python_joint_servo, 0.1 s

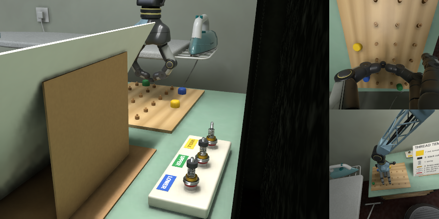R joints -1 49 43 109 -50 43 -99, 587 346 838, 1 -1 -100, -99 12 -1, 9, tips 0 -20 159, 30 105 171, 0 12 161, -30 105 171. Torso joints 495. Camera 843 -566 1077, -21 92 -34, 97 23 2
arm.servo_j([-0.025, 0.863, 0.745, 1.897, -0.877, 0.747, -1.731])
arm.gripper.move(0.009)
arm.move_thumb(0.000, -0.020, 0.159)
arm.move_index(0.030, 0.105, 0.171)
arm.move_middle(0.000, 0.012, 0.161)
arm.move_ring(-0.030, 0.105, 0.171)
torso.move(0.495)

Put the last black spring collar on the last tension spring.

arm.servo_j([0.038, 0.875, 0.724, 1.826, -0.829, 0.775, -1.739])
arm.gripper.move(0.000)
arm.move_thumb(0.000, -0.018, 0.157)
arm.move_middle(0.000, 0.008, 0.158)
